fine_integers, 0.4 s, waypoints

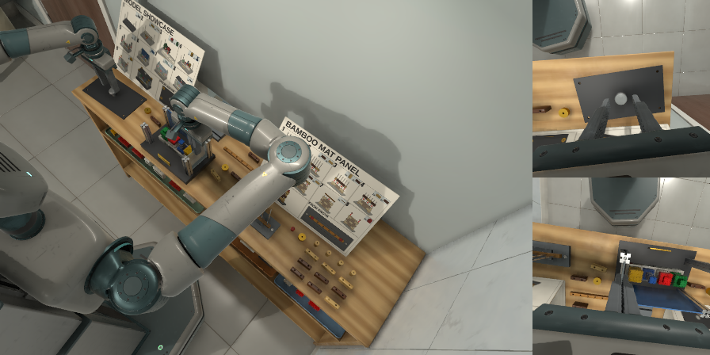R 518 -38 125, 0 0 -100, 17 98 0, 2. L 607 436 59, -1 0 -100, 10 100 0, 50. Base. Camera 73 -467 1141, 42 15 -89, 50 -86 9
51849,-3767,12487,2740,31289,-45,169,60658,43638,5851,-1498,-31316,-16,4980,0,0,0

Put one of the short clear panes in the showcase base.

51874,-3720,11599,2730,31274,-39,0,60669,43650,5839,-1497,-31317,-25,4980,-7,-2,1
